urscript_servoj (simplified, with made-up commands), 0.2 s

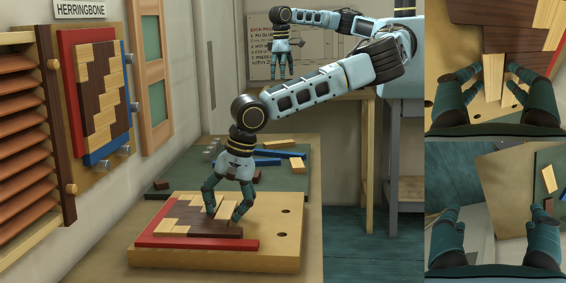R joints 106 45 -93 94 102 -98 -40, 494 -195 248, 0 0 -100, 0 100 0, 112, tips 19 -66 131, 19 66 131, -19 66 131, -19 -66 131. L joints 86 94 -104 63 -74 58 -22, 377 706 65, 28 6 -96, 93 22 29, 41, tips 18 28 131, 19 -29 131, -19 -29 131, -19 29 131. Torso joints 745. Base. Camera -18 1604 462, 41 -88 -24, -91 -40 -7
right: servoj([1.8518, 0.7806, -1.6156, 1.6430, 1.7815, -1.7081, -0.6981])
right: rq_move(0)
right: set_thumb([0.019, -0.066, 0.131])
right: set_index([0.019, 0.066, 0.131])
right: set_middle([-0.019, 0.066, 0.131])
right: set_ring([-0.019, -0.066, 0.131])
left: servoj([1.5025, 1.6401, -1.8153, 1.0973, -1.2991, 1.0199, -0.3860])
left: rq_move(161)
left: set_thumb([0.018, 0.028, 0.131])
left: set_index([0.019, -0.029, 0.131])
left: set_middle([-0.019, -0.029, 0.131])
left: set_ring([-0.019, 0.029, 0.131])
set_torso([0.745])
set_base([0.000, 0.000, 0.0000])

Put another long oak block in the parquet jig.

left: servoj([1.4997, 1.6172, -1.8149, 1.0726, -1.2937, 1.0185, -0.3874])
set_base([0.000, 0.000, -0.0002])
